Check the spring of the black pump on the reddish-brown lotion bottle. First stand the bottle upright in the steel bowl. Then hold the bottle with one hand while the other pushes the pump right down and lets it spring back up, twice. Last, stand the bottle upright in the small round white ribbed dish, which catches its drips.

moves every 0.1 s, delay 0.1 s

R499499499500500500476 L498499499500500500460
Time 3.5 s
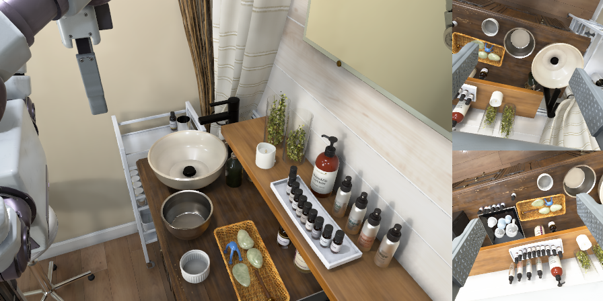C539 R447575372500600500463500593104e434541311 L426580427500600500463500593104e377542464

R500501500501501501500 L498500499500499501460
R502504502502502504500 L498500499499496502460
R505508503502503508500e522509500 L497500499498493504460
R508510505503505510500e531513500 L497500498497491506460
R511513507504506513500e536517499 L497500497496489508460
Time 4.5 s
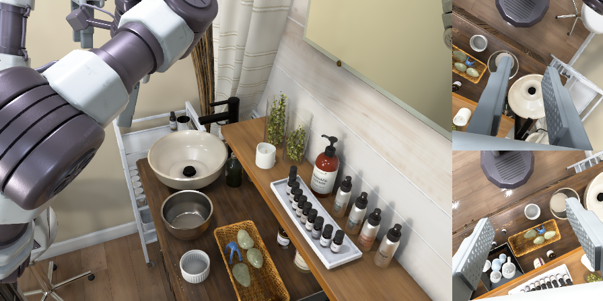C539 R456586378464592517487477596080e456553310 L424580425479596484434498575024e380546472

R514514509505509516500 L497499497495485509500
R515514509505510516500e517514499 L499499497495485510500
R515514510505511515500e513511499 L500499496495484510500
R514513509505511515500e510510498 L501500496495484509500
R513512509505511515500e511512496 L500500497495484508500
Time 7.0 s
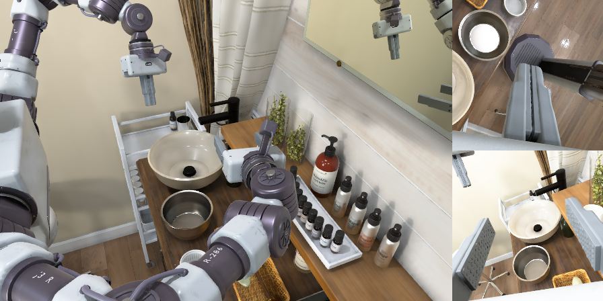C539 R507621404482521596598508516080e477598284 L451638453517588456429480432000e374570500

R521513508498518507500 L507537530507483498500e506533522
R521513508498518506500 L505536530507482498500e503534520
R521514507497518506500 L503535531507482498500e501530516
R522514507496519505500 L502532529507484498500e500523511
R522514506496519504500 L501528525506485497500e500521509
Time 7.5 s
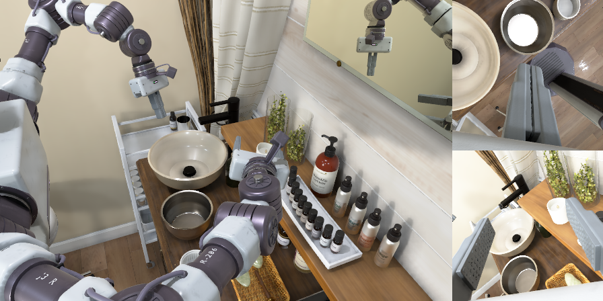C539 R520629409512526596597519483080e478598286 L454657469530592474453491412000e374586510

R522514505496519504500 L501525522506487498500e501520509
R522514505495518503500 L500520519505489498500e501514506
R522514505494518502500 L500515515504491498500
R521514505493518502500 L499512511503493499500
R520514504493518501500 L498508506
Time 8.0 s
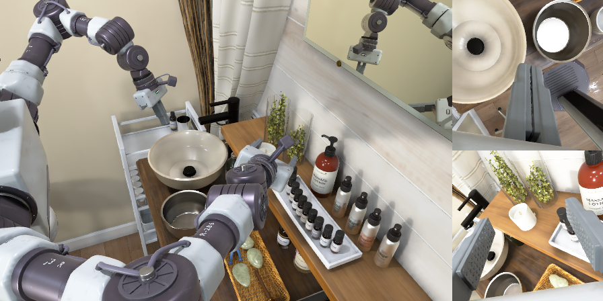C539 R532637412541536584584521450080e481594294 L455668479537592488471499404000e374593513

R521514504493518500500e511494531
R521514503492518500500e511495534 L499499500500499499500
R520514503491518499500e510491540
R519512503491516498500 L499499499500500500500
R517511503491515498500
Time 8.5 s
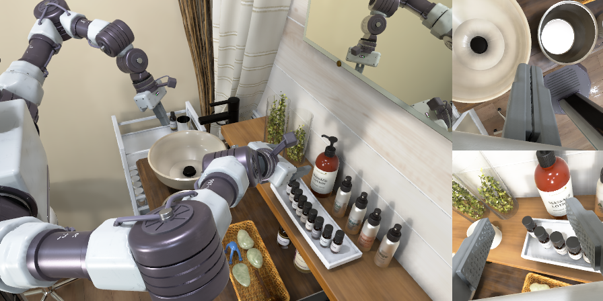C539 R544645414564546561564511424080e485589312 L455668480537592489472500404000e373593513

R514509502492513499500
R511506502494511498500
R509505500495508498500
R507505499496506499500
R504502498498504500500
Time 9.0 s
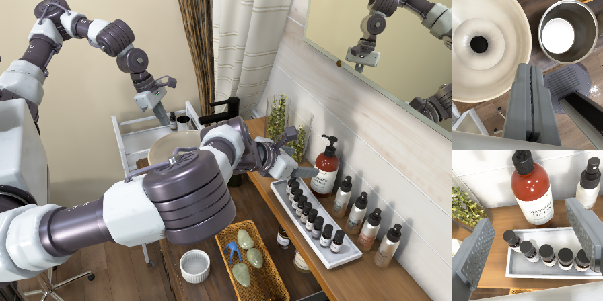C539 R550649416575550544550501413080e486586327 L455669480537592489472500404000e373593513

R501501498499502500500
hold
hold
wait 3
R498498498 L499498497
hold
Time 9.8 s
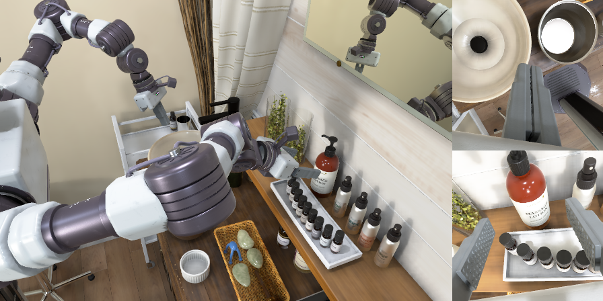C539 R550649416576550542548500412080e486586329 L455668480537592489472499404000e373593513

R498498497
hold
hold
R505504502
R513508506
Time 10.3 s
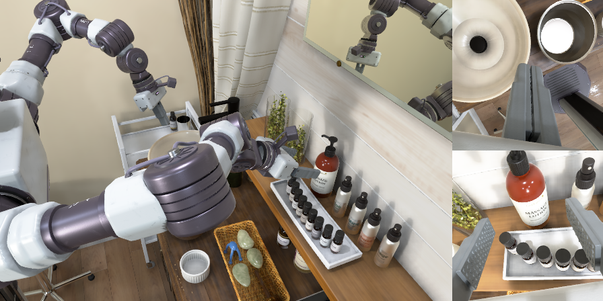C539 R551650416576550542548500412080e487586329 L454668479537592489472500404000e373593513

R521514510
R526516513e507518521
R527518513e506518524
R526516512e505519523
R521514510e505521520
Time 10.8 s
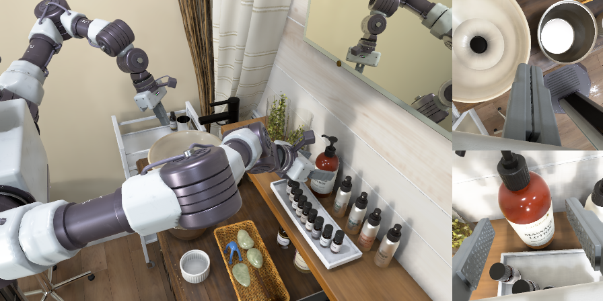C539 R565659423576550542548500412080e489595339 L455668480537592489472500404000e373593513

R517511508
R512507505
R508505503
R504502501
hold
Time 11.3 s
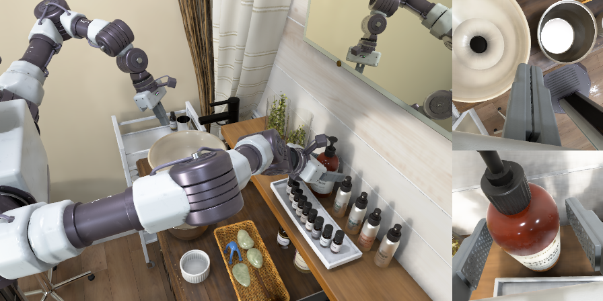C539 R571663427576550542548500412080e491601344 L455668479537592489472500404000e373593513

hold
R499499498500501500470
hold
hold
hold
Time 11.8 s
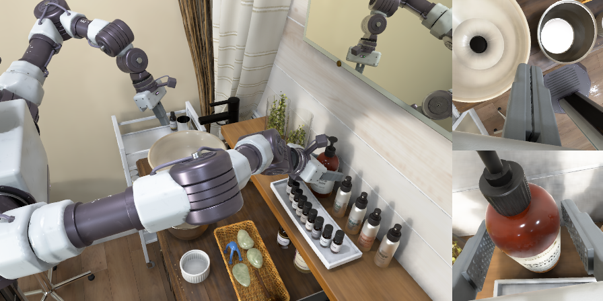C539 R571663427576550541548500412062e490601345 L455668479537592489472500404000e373593513

hold
hold
hold
hold
hold
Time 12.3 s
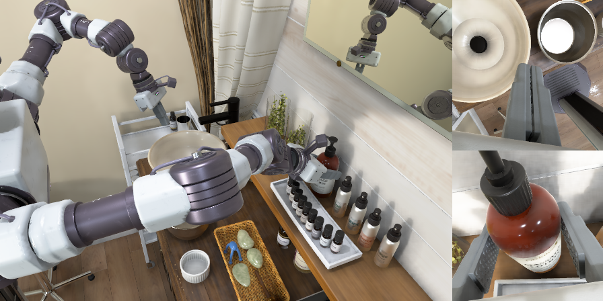C539 R571663427576550541548500412059e490601345 L455668479537592489472500404000e373593513

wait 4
R499498497
hold
hold
hold
R497491498
R496483497
R494472496
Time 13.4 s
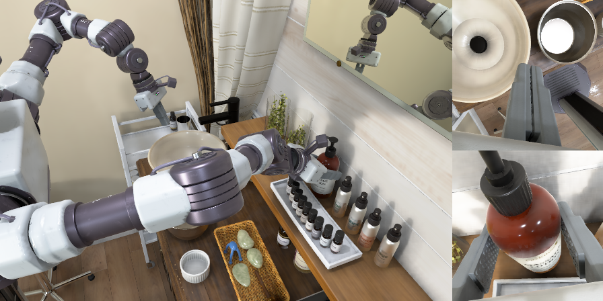C539 R571661426576550541548500412059e490599344 L455668479537592489472499404000e373593513

R492464495
R491454494
R488449495500499500500e490471494
R476454499500496500500e489471491
R463463504501493500500e489474488
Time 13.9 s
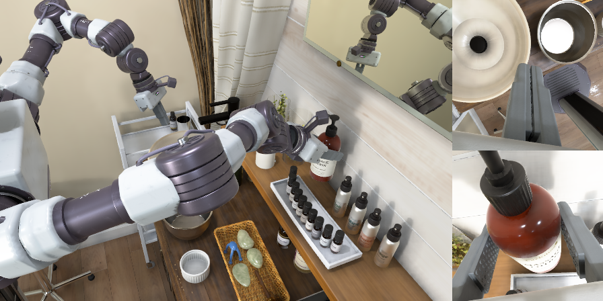C539 R566640425575550542549500413059e485585339 L455668479537592489472500404000e373593513

R452480509500490500500
R446493513500488500500
R444500515500487500500
R442502516500486500500
R441502517500486500500
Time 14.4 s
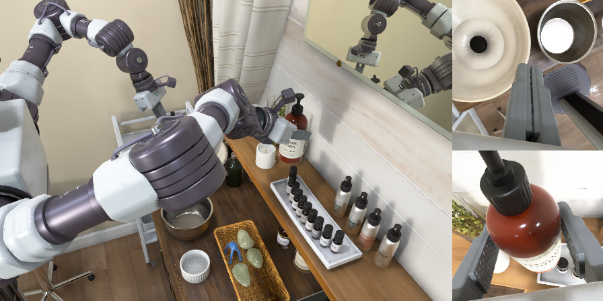C539 R540633431566550556565500424059e482577331 L455668479537592489472499404000e373593513

R442503516500486500500e497495498
R442504516501486500500e497495501
R441506515501486501500
R441511514500486501500
R443517514500486500500
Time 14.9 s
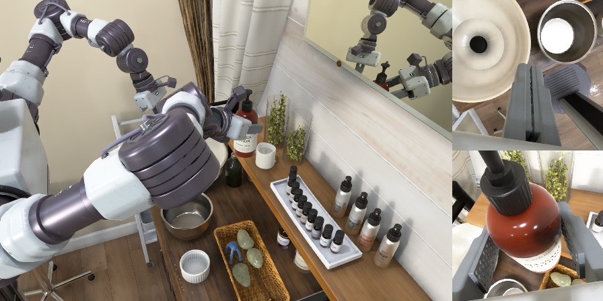C539 R510636440550550571582500443059e480575332 L454668479537592489472499404000e373593513

R447524513500487500500
R452530511500488500500e509517516
R456537510500489500500e513525518
R462542508500490501500e516536517
R470547505501492501500e518545513
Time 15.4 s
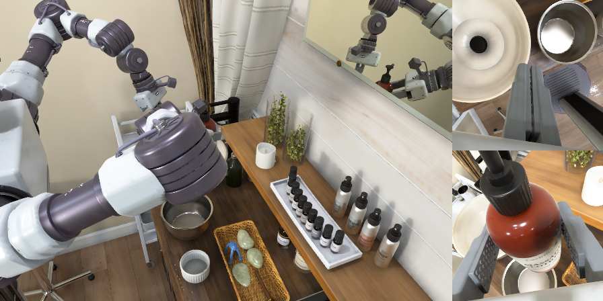C539 R484652447533550580592499462059e486586340 L455668479537592489472500404000e373593513

R475551503501493500500
R480552502500494500500
R485551501500495500500
R488547500500495500500e509559495
R490543499500496500500e505553495
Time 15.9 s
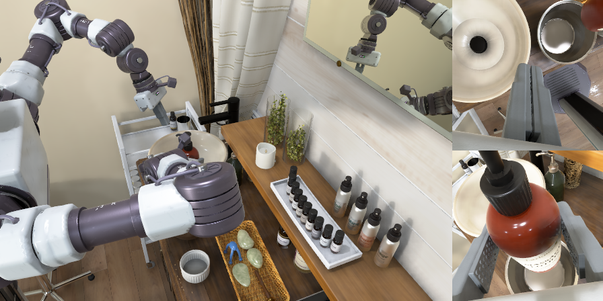C539 R473679449524551583596500472059e493616343 L455668479537592489472500404000e373593513

R491537499501497500500e501543497
R492530499501498500500e499536498
R494523499500498500500e498527499
R496516499500498500500e498519499
R498508499e499509499
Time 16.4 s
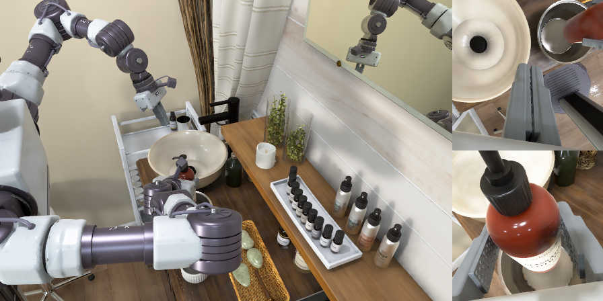C539 R470697450520550584597500477059e493633342 L454668479537592489472500404000e373593513

R499502498e500503499
Re500499501
hold
R499500499
R499507499
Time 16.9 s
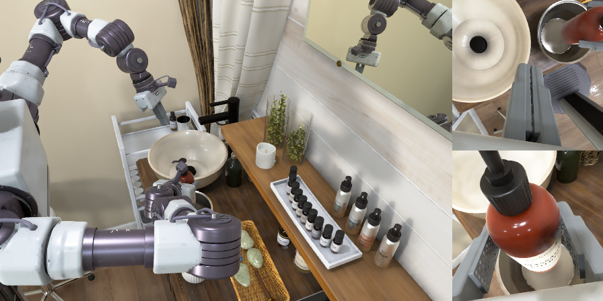C539 R469698450519550584598500478059e493634342 L455668479537592489472500404000e373593513

R499516498
R499527498
R499535498
R499536498
R499534498e489536495
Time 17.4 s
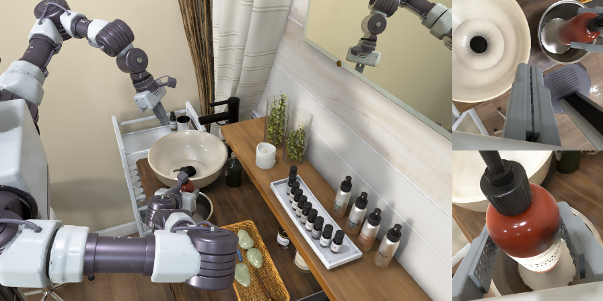C539 R469712450519550584598500478059e490648342 L455668479537592489472500404000e373593513

R499531498
R499525497
R498516498
R499511498
R499507499
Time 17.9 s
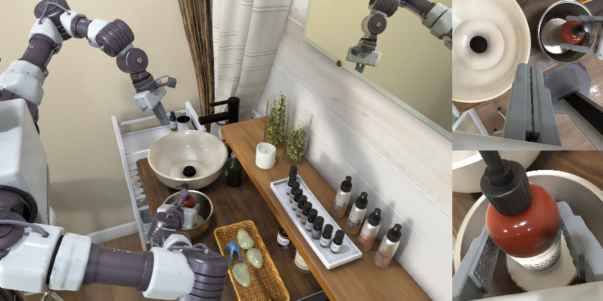C539 R469725450519550584598500478059e486659341 L455668479537592489472500404000e373593513

R499504498
R499505498
hold
hold
R499504498500500500512 L503503493
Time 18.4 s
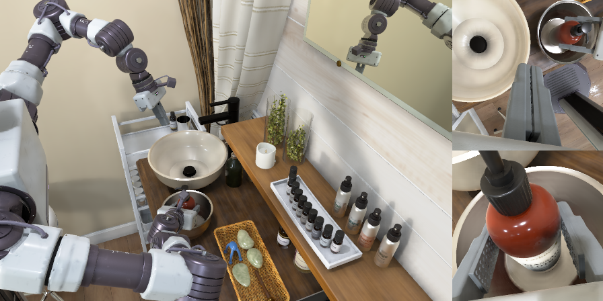C539 R469726450520550584597500478059e486660341 L454668479537592489472500404000e374593513

R499503498 L506506486
R500500499 L509510479
L512512472
L514516465
L516518461e544494486
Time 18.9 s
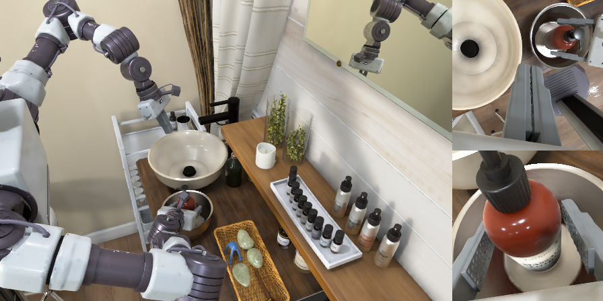C539 R469727450519550584597500478072e485660341 L459674470537592489472500404000e386591510

L517519460
L518520460
L517521462
L514522467
L510523475
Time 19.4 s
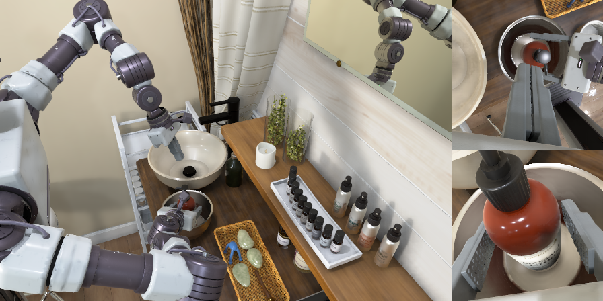C539 R469727450519550584597500478072e485660341 L469685450537592489472500404000e411592500

L507524482
L503523489e518514493
L501520495e512514496
L500514498501500499500
L499510499
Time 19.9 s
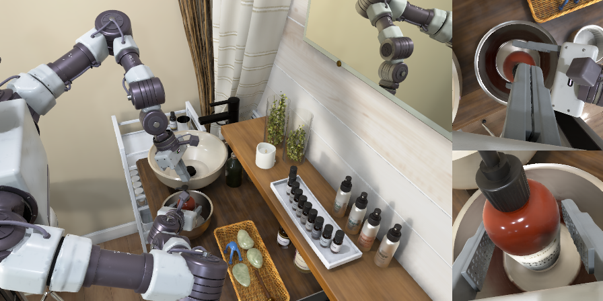C539 R469727450520550584597500478072e485660341 L472697444537592489472500404000e420599497

L499504499
L499501499
hold
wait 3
R499499500
hold
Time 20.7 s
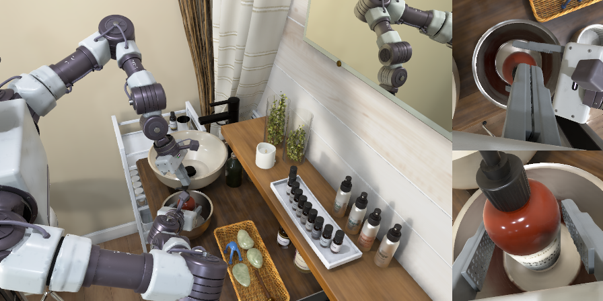C539 R469727450519550584597500478072e485660341 L472699444538592490472501404000e421600497

hold
hold
R500499499500500500479
hold
hold
hold
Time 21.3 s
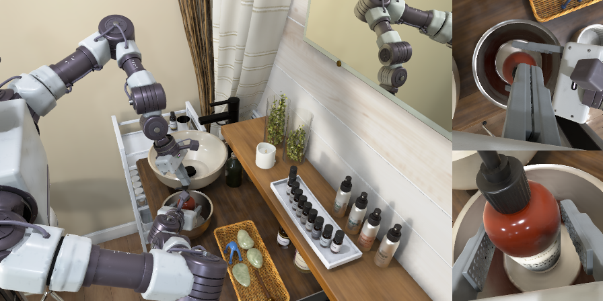C539 R469727450519550584597500478062e485660341 L472699444538592490472501404000e420600497

hold
hold
hold
hold
L499500499
L499501499499500500500
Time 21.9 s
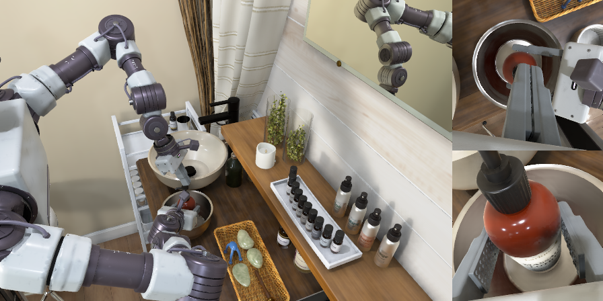C539 R469727450519550584597500478060e485660341 L472699444538592490472501404000e421601497

L499504499
L498506500
L498508500
L498509499
L499510499
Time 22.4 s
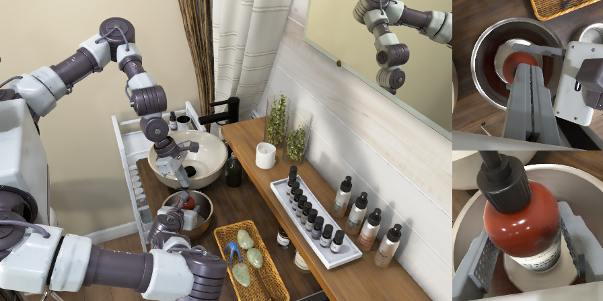C539 R469727450519550584597500478060e485660341 L472702444537592489472500404000e420604498

L499511499
L499511499
L499511499
L499510499
hold
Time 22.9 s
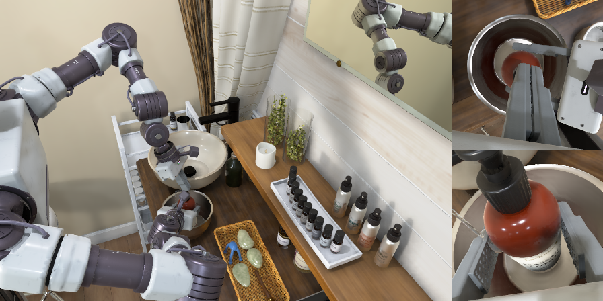C539 R469727450519550584597500478060e485660341 L472706444538592489472500404000e421607498

hold
hold
L499502499
L499496499
R499499499 L499491499
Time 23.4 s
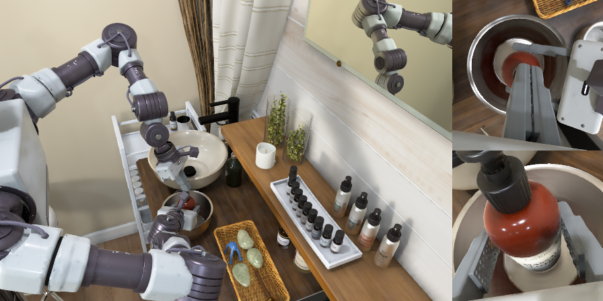C539 R469727450519550584597500478060e485660341 L472705444538592489472500404000e421606498

L499489499
L499490499e500490497
L499492499e500491497
L499494498e500497499
Le501500499
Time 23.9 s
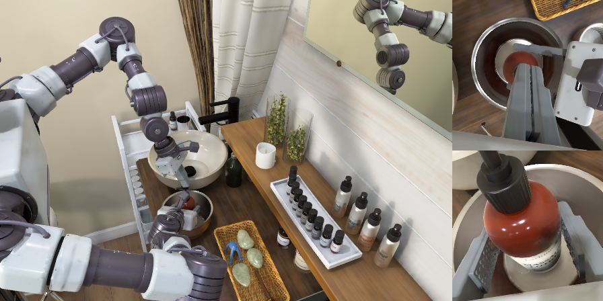C539 R469727450520550584597500478060e485660341 L472701444537592489472500404000e420602497

L499501499
L499504499
L499507499
L499509499
L499510499
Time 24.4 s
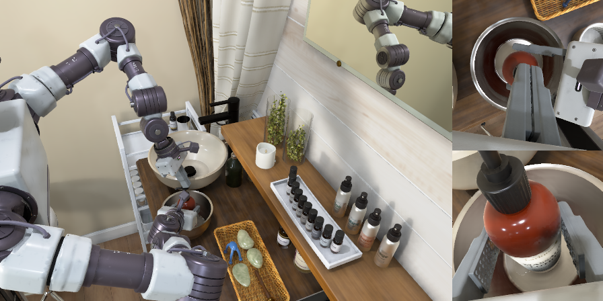C539 R469727450519550584597500478060e485660341 L472703444537592489472500404000e421604497

L499511499
L499512499
L499511499
L499508499
hold
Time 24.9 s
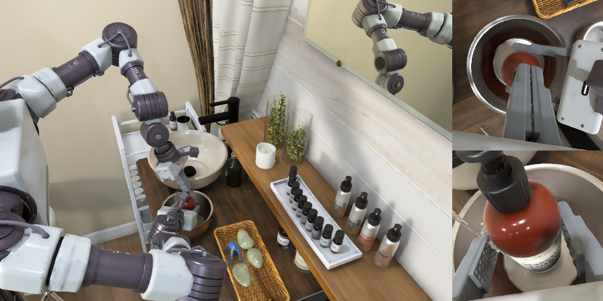C539 R469727450520550584597500478060e485660341 L472706444538592489472500404000e421606498

hold
L499501499
L499493499
L499481499
L498470500500500500540
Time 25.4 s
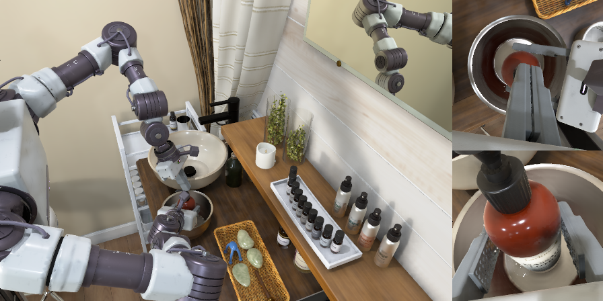C539 R469727450519550584597500478059e485660341 L472703444537592489472500404000e420603498

L497460504500500500540
L494454511500500500540e476467505
L488457522500500500540
L483464533500500500540
L479472540500500500540
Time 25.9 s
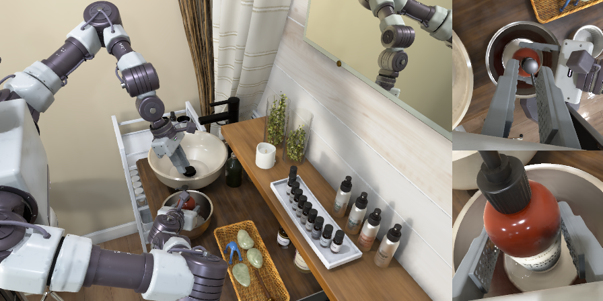C539 R469727450519550584598500478060e485660341 L469683451538592489472500404029e404590503

L479477542500500500540
L480481539500500501537
L483483535e462503511
L486486529e469502507
L488488524
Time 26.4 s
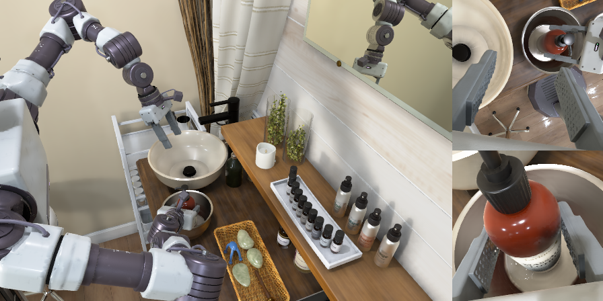C539 R469727450519550584597500478060e485660341 L458672472537592488472499404074e380592511

L490490518
L493493513501500500500
L496496507
hold
hold
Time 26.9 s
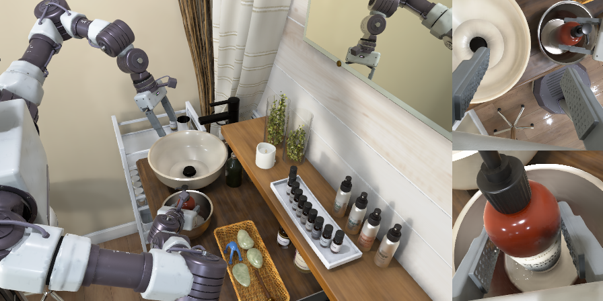C539 R469727450519550584597500478060e486660341 L455668480537592488472499404080e373593513

hold
hold
hold
hold
hold
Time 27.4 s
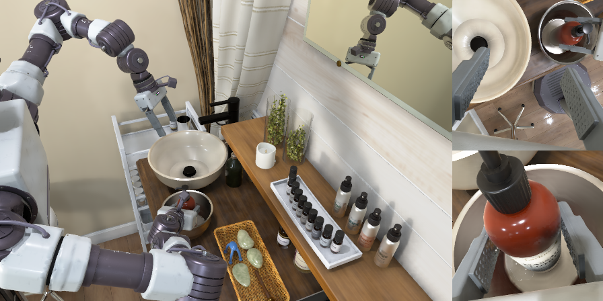C539 R469727450519550584597500478059e486660341 L455669480537592489472500404080e374593513

hold
hold
hold
hold
hold
